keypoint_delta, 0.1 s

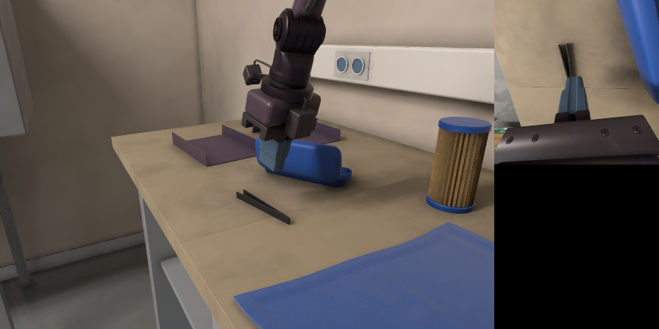R 33 175 507, -17 97 19, 80 2 60, 0. Camera 254, -1 34 94, 100 2 0

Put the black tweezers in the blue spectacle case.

R491512496488503469536504505
